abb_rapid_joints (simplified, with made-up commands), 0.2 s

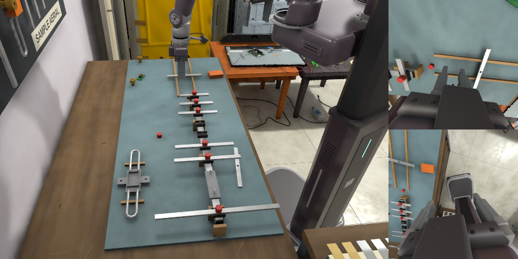R joints -42 35 6 111 0 29 42, 344 67 260, 0 0 -100, 0 -100 0, 94. L joints 27 42 52 66 -1 21 34, 404 367 82, -2 0 -100, 87 -50 -1, 28. Torso joints 832. Base. Camera -536 903 667, 66 -42 -63, -53 -85 2
T_ROB_R: MoveAbsJ [-42.1,34.7,5.6,110.9,-0.1,28.8,42.1], v10, fine, tool0;
T_ROB_R: g_MoveTo 94.0;
T_ROB_L: MoveAbsJ [27.1,41.8,52.2,65.6,-0.8,21.3,33.9], v10, fine, tool0;
T_ROB_L: g_MoveTo 27.8;
Set_torso [831.6];
Set_base [0.0,0.0,0.0];

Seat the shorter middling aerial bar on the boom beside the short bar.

T_ROB_R: MoveAbsJ [-42.1,34.7,5.5,110.9,0.0,28.9,42.1], v10, fine, tool0;
T_ROB_L: MoveAbsJ [22.2,52.1,45.0,55.7,0.6,27.5,40.6], v300, fine, tool0;
